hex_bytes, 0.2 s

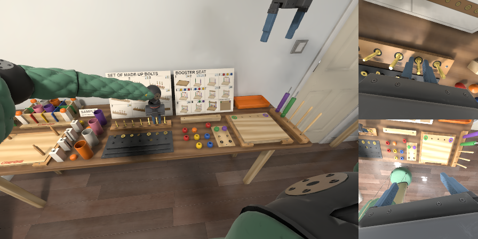R 330 95 529, 0 100 0, 92 0 40, 110. L -142 590 646, 0 100 0, 99 0 11, 24. Base. Camera 619, 0 66 75, 100 0 0

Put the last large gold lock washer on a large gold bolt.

8008008008008008000007598017BA7F37FC7D6C82800800800
